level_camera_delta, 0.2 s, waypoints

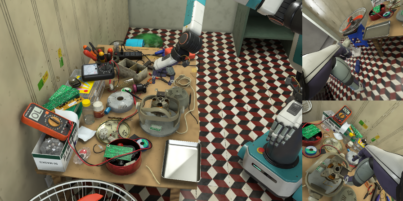R 48 761 1026, 0 100 0, -99 0 13, 31, tips 15 13 122, 15 82 123, 6 36 87, -9 32 78, -19 33 70. L 469 782 746, 1 100 1, 78 -2 62, 93, tips 15 10 122, 21 -103 119, 4 -105 123, -13 -106 119, -28 -102 98. Camera 976, 0 64 76, 100 0 0

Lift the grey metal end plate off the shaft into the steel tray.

R500500500500500500500t500500500i500500500m500500501r500500500l500500500 L500506500
